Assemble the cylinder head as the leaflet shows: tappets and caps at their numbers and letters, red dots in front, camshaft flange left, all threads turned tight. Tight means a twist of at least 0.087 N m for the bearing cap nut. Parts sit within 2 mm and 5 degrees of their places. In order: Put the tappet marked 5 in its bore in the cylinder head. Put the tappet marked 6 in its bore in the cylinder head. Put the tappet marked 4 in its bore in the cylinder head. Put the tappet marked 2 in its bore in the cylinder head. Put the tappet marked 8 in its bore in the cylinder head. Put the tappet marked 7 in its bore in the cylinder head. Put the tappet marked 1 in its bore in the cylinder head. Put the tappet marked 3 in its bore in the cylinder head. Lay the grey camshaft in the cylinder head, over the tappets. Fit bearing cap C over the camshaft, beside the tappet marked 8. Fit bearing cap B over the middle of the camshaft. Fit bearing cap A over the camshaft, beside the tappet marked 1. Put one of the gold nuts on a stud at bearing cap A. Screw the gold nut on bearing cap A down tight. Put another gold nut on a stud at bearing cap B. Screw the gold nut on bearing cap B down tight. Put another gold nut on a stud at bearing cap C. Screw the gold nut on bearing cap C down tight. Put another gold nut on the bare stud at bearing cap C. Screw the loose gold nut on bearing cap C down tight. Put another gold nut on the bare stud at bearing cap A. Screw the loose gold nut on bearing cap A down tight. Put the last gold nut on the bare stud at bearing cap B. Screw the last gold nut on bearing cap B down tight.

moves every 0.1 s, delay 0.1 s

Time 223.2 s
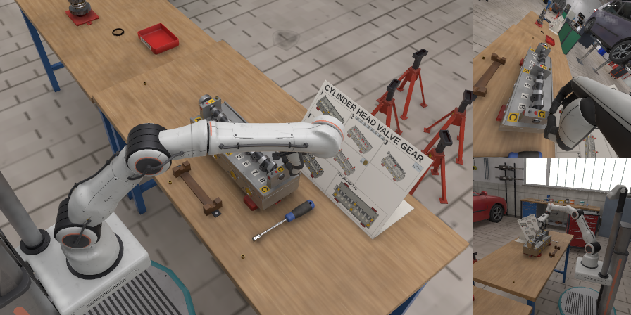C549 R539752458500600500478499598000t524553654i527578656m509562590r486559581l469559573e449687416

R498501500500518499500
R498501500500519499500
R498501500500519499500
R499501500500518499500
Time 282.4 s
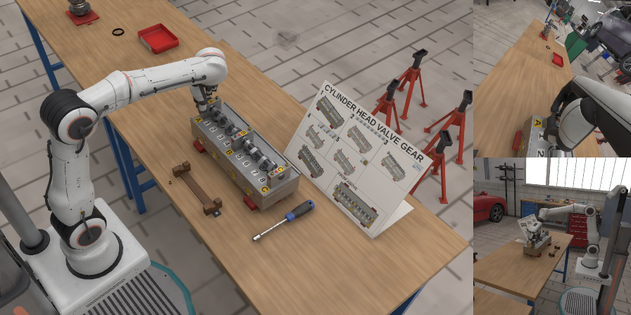C549 R471750523501600501472500596002t525550655i526584657m509562605r486557594l470555584e409669425

R502501513t498500500
R480499504
R468498492
R474499485
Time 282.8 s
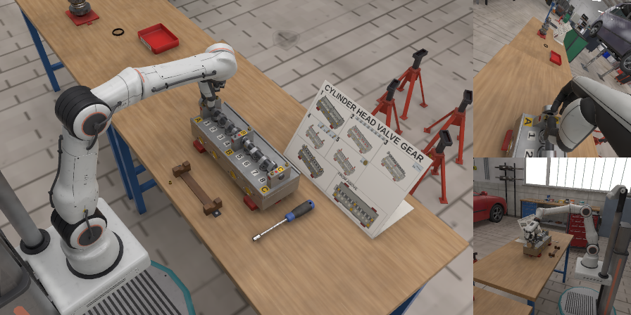C549 R474751528500600500472500596002t519549655i526583657m509562605r486557594l470555584e412671428

R488500484t511504499
R516500495t505503499
R530499504t501501500
R518501505
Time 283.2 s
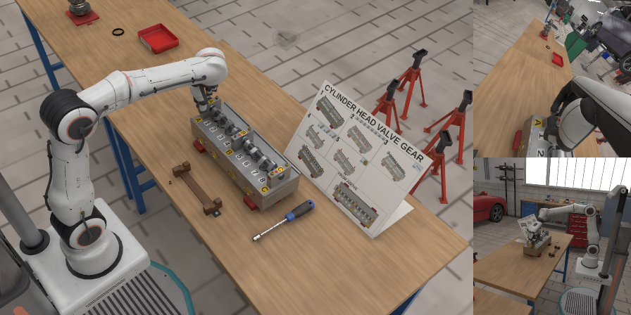C549 R471751523501600501473500596001t524550654i526584657m509562605r486557594l470555584e409669425

R499502501t499500500
R490500498
R492500498
R496500499
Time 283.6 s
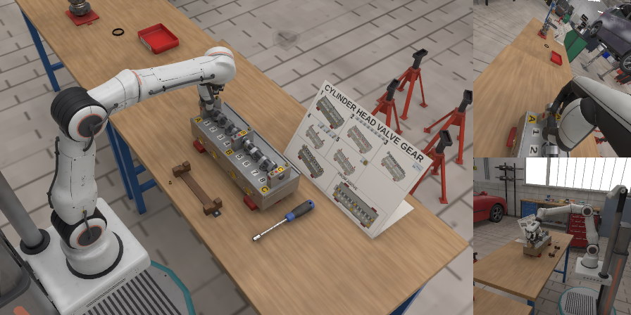C549 R474751525500600500473500596001t524550654i526584657m509562605r486557594l470555584e412670427

hold
hold
Ri500497500
Ri500495500
hold
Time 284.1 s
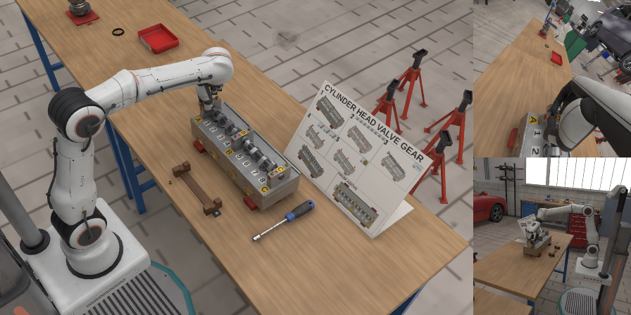C549 R473752525500600500473500596001t524550654i526582657m509562605r486557594l470555584e411670427

Ri500495500
Rt500502500i500498499r500500499
Rt501507497i501494496m500500497r500501497l501501498
R500500498t502511495i502490494m500499495r500500496l501501496
Rr500500496
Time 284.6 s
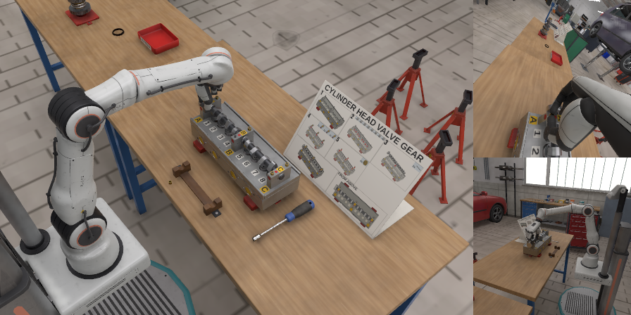C549 R473752524500600500473500596000t524552654i526578656m509562603r486558592l470556583e411670427

Rt501510496i502490495m500500495r500500496l501501496
Rt501511496i502489495m500500495r500500496l500501497
Ri502489494r499500496l500501497
Rt502512495i502488493m500500496r499501496l500501497
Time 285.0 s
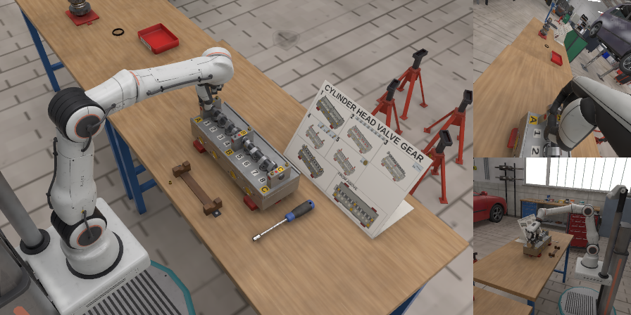C549 R473751524500600500473500596000t524553654i526578656m510562597r486557587l470557578e411670427

Rt502513494i503487492m500500496r500501496l500501497
R500500499500501500500
R500500499500508500500t502514494i503485492m500501497r500501497l500501497
R499500498500515500500
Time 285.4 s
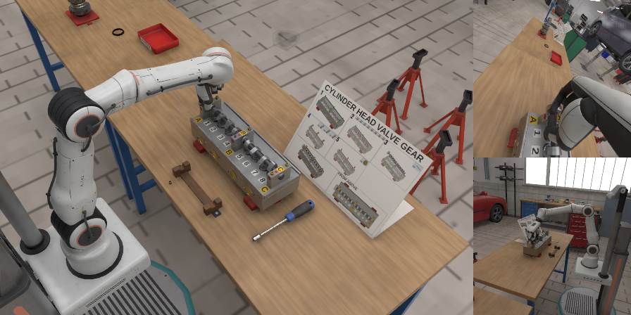C549 R473751524500600500475500597000t524553654i527578656m510562593r486558583l469558575e411670426

R499500498500518500500m500502498r499501497l500501498
R500501498500518499500
R500501498500518499500t504515493i503485491m500501498r500502498
R500501498501518499500
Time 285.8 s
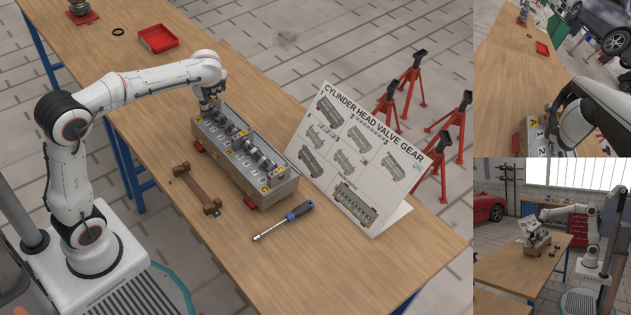C549 R473751524500600500501500600000t522553654i526578657m510564590r486559580l469559573e405668422

R500501498501519499500
R499501498500518499500
R499501498499518499500
R499501498500519500500
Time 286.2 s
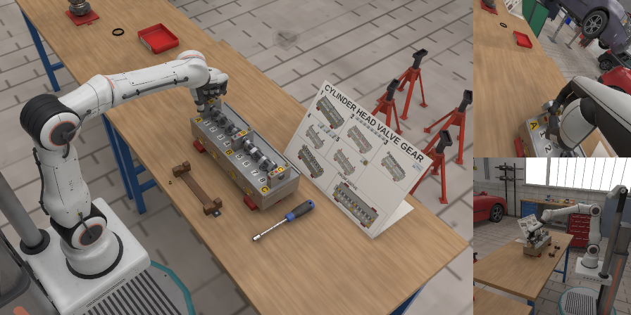C549 R473751524500600500529500596000t521553654i526578657m510564589r486560580l469559573e400667418

R499501498500518500500
R498501498500518499500
R497501498500518499500
R497501498500518499500t507514493r499501499
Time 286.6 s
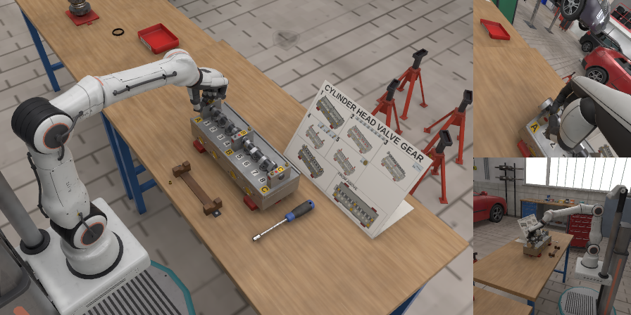C549 R474751524499600500554500584000t521554654i526578656m510564589r486560580l469559573e396667415

R497501498499518499500
R497501498499518500500
R497502499500518500500
R497502499500518499500
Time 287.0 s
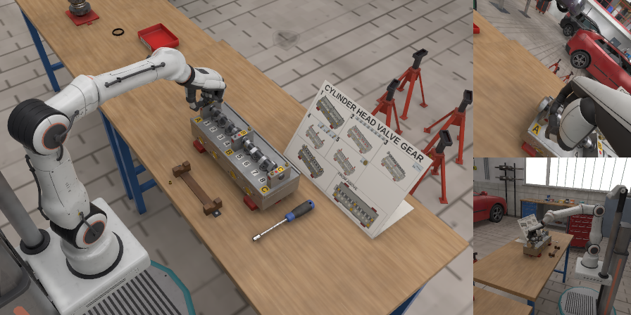C549 R473751523499600501575500566000t522554654i526578657m510564589r485561579l469559573e395666414

R497502499499518499500
R497502499499517500500
R498502499499511500500
hold
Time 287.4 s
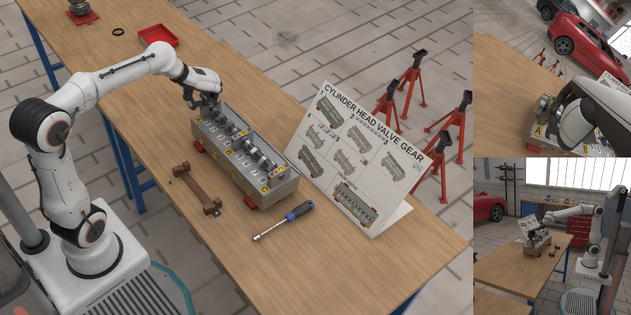C549 R473751523500600501589500545000t522554654i526579657m510564589r485561579l469559573e395666415

hold
R498501499t505511495i502489494
Rt502504498i501496498
R498500499t500499500i500501500
Rt500498500
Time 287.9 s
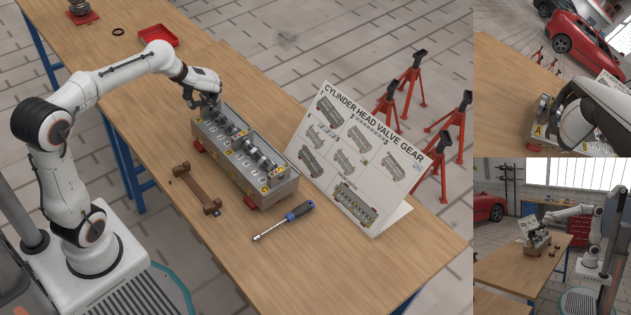C549 R473751523500600500590500544000t522554654i526579657m510564589r485561579l469559573e396667416

R498498499t500497500i500502500
R499496499t500496500i500502500
R499488498t500494500i499506499m500499503r500499502l500499502
R498482496501502500500t502496501i499506500m500499508l500500504
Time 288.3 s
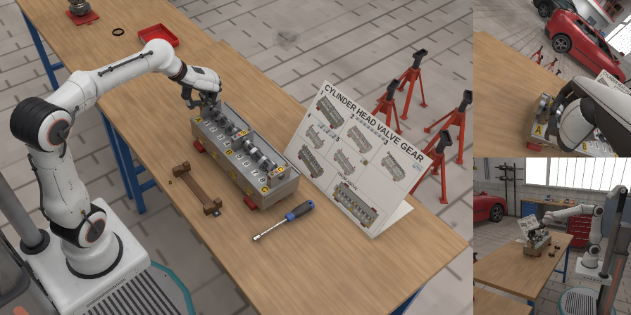C549 R473750523500600500590500544001t522550654i526582657m510564589r485561579l469559573e395667416

R494482489501507500500i499504500m499497510r500497509l500498505
R490489482500511500500m499498510r500498506l502497508
R487499476499515500500m499500508r501496506
R485509472499517500500t501500500m500500503r500498505l501500504
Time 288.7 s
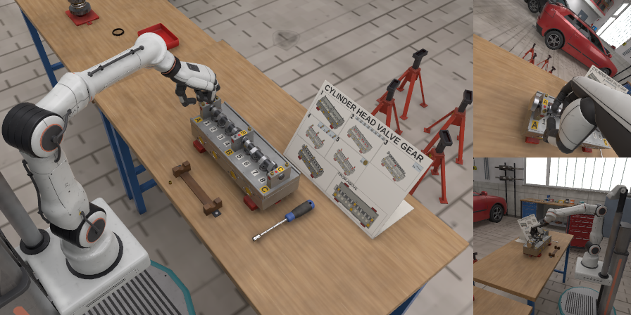C549 R469744518500600501595499532005t524547655i525587657m509561600r486558587l469556580e393666411

R484516471499518500500m500501503l500500503
R484519471499519501500m500501503r500500503
R485521471499518501500r500501502
R484521471499518500500r500501502l501499501
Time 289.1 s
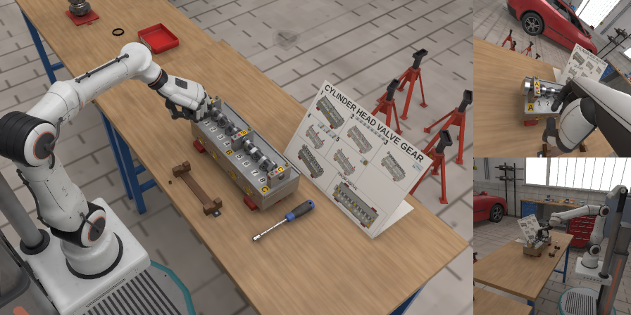C549 R462751505500600502600500505006t524547655i525587657m509562605r486556592l469556584e390667405

R484521470498518500500
R484521471498518501500
R485521471499518501500
R485521471499518501500
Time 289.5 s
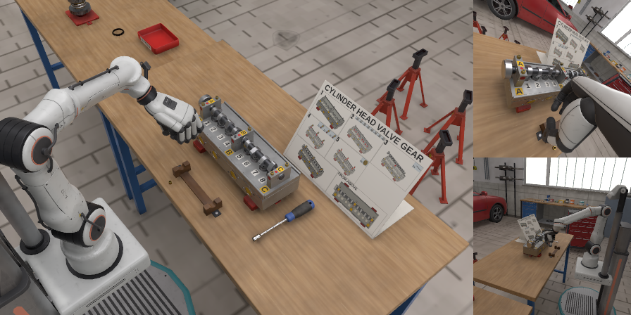C549 R455761493501600501597500477006t524547655i525587657m509562605r486557593l470555585e389667401

R484521471499518501500
R484521471498519501500
R484522470498519501500
R485524472499517501500
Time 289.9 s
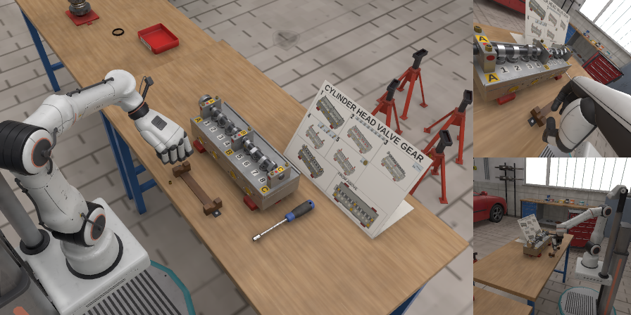C549 R448770480501600501587500451006t524547655i525587657m509562605r486557593l470555585e389667399

R486530475499516501500
R489535480499513501500
R494531487499508501500
R497523493
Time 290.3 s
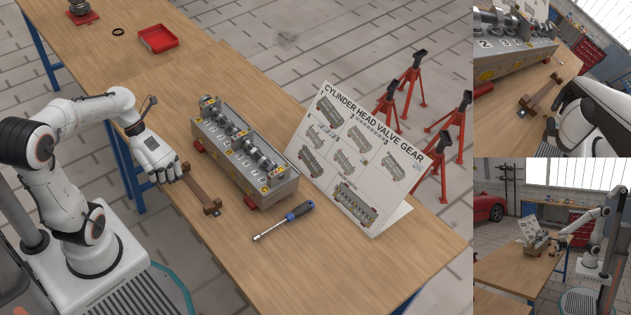C549 R443783470501600501574500433006t524547655i525587657m509562605r486557593l470555585e390667402

R500511498
R500503499
hold
hold
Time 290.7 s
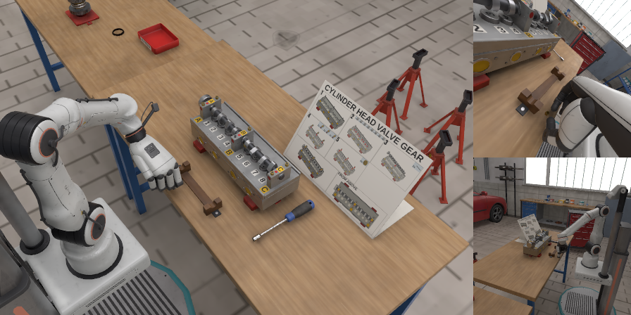C549 R442788469500600500573500432006t524547655i525587657m509562605r486557593l470555585e391666406

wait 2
R501500500
hold
R501500500
hold
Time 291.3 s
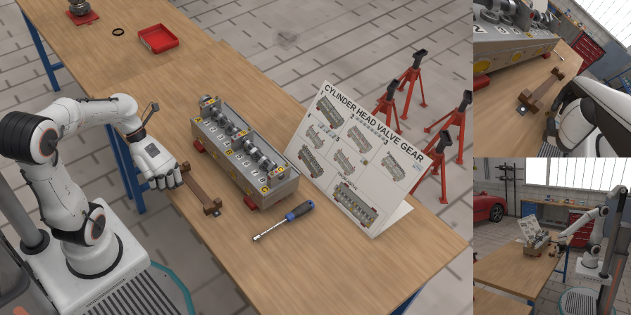C549 R443788470500600500573500432006t524547655i525587657m509562605r486557593l470555585e391666406

hold
R503504500500502500500
R506508501500503500500
R506509501500502500500
R503508500
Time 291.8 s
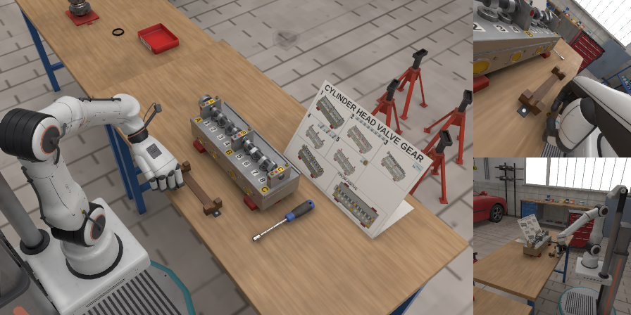C549 R444790470500600500572500430006t524547655i525587657m509562605r486557593l470555585e392666409

R501505499
hold
hold
R500498500i499501502
